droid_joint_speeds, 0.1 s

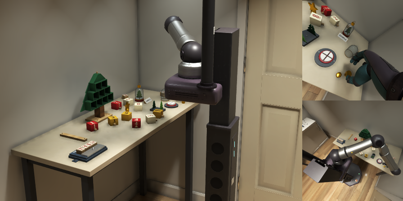R joints 53 75 -38 75 -85 -63 56, 309 -517 78, 0 1 -100, 99 -11 0, 45, tips 15 17 124, 24 77 125, 6 77 125, -10 40 66, -21 39 60. Torso joints 813. Base. Camera -609 1922 863, 40 -86 -31, -91 -42 -1

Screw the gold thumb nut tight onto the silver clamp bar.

[0.02, 0.07, 0.02, -0.07, 0.02, 0.03, 0.00, 0.53, 0.000, 0.000, 0.000, 0.000, 0.000, 0.000, 0.000, 0.000, 0.000, 0.000, 0.000, 0.000, 0.000, 0.000, 0.000, 0.000, 0.000, 0.000, 0.00]
